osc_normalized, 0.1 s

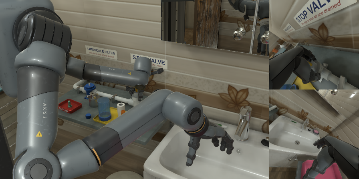R 389 -425 215, 0 1 -100, 100 0 0, 96, tips 17 -13 122, 29 106 123, 6 107 125, -18 107 121. L 568 183 70, 0 1 -100, -14 -99 -1, 39, tips 17 -20 123, 26 -75 124, 6 -75 124, -13 -40 64. Base. Camera -158 -917 819, 48 74 -48, 82 -56 -5

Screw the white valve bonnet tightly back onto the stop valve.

[0.000, 0.000, 0.000, 0.000, 0.000, 0.000, -1.00, 0.000, 0.000, 0.000, 0.000, 0.000, 0.000, 0.000, 0.000, 0.000, 0.000, 0.000, 0.000, 0.000, 0.000, -0.002, 0.000, 0.000, -0.129, 0.52, 0.000, -0.006, -0.004, 0.000, 0.008, -0.001, 0.000, 0.008, -0.002, 0.000, -0.001, -0.008, 0.000, 0.000, 0.000]
